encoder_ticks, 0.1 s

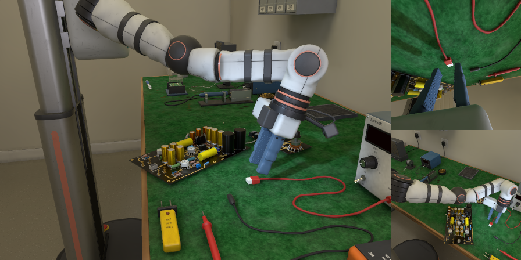R joints 53 36 34 11 -110 149, 381 -508 45, -35 1 -94, -1 -100 0, 34. Torso joints 733. Camera 167 -1027 328, 14 93 -35, 99 -17 -3
2653,2459,2434,2168,793,3745,34,733

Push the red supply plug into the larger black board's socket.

2623,2457,2457,2184,797,3757,34,733
